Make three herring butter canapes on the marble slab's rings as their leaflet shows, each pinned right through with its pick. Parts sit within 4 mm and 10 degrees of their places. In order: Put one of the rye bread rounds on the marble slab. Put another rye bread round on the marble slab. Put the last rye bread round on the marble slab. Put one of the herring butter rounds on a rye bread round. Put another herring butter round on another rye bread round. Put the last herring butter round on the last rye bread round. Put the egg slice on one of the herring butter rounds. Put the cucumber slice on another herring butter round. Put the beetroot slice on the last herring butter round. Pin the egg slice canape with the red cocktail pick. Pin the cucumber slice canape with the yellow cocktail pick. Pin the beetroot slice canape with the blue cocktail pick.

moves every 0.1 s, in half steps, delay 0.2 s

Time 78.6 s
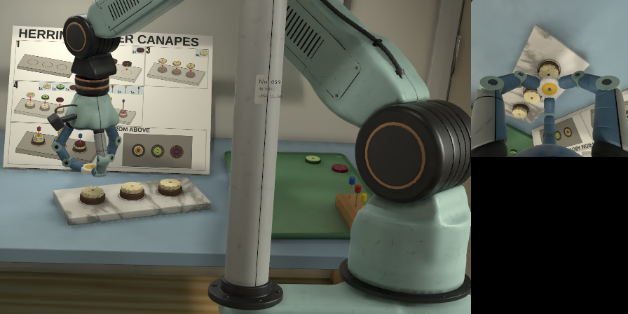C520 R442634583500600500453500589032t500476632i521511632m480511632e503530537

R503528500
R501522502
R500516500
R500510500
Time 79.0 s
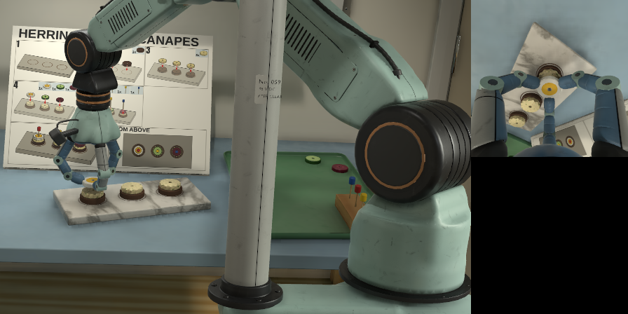C520 R443640583500600500453501589032t500476632i521511632m480511632e502533538

R500504500
R500502500
R500502500
hold
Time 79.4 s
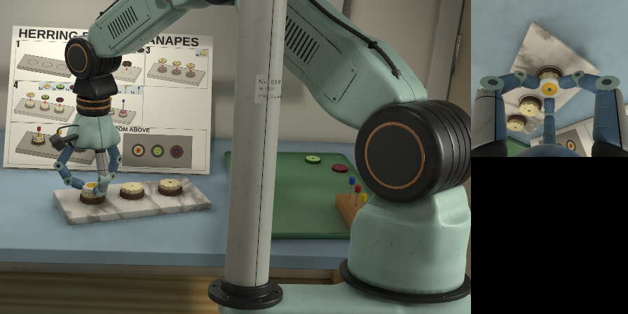C520 R443641583500600500453500589032t500476632i521511632m480511632e502533538

hold
Rt500503499i496497498m504497498
Rt500501499i498499499m501499499
Rt500499500i501501500m499501500
Rt500497500i503502500m497502500
Rt500495500i504502500m496503500
Rt500493500i506504500m494504500
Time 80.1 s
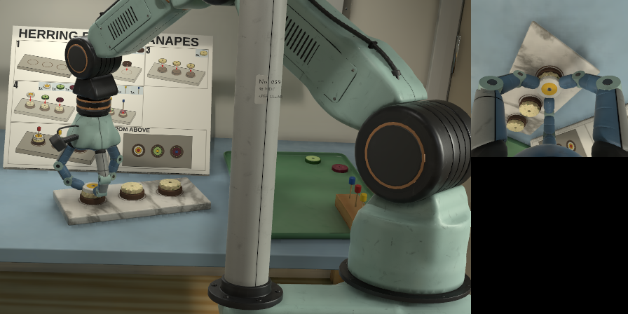C520 R443642583500600500453500589035t500474632i522512632m478512632e502534539

Rt500496501i504503501m496503501
hold
R500498500
R501484502m499500500
